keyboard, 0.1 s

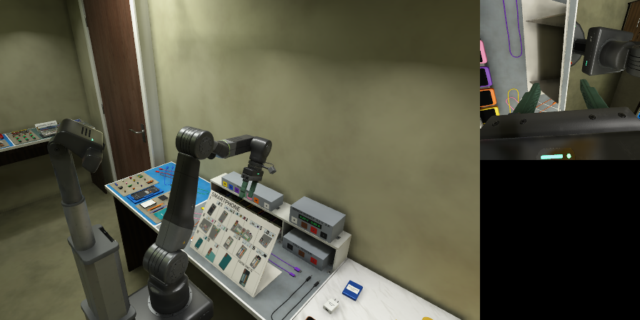R 35 699 1117, -29 90 -33, -51 -43 -75, 69. Base. Camera 1013, 0 43 90, 100 -1 0

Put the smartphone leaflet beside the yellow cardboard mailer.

> a3 f10 s5 k1 e2 x6
